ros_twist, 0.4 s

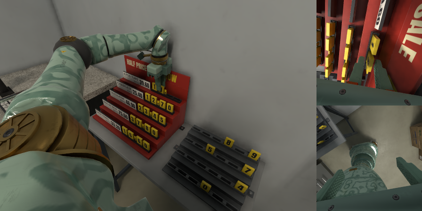R 313 -153 427, 0 0 -100, 0 -100 0, 110. L 466 565 187, 9 3 -100, 95 30 9, 22. Base. Head 56 38. Camera 120 72 552, 44 65 -62, 83 -56 0

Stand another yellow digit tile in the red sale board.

right_twist: {linear: {x: 0.000, y: 0.000, z: 0.000}, angular: {x: 0.00, y: 0.00, z: 0.00}}
right_gripper: {position: 0.110}
left_twist: {linear: {x: 0.000, y: -0.044, z: 0.108}, angular: {x: 0.00, y: 0.00, z: 0.00}}
left_gripper: {position: 0.022}
cmd_vel: {linear: {x: 0.000, y: 0.000}, angular: {z: 0.000}}
head: {pan: 0.00, tilt: 0.00}
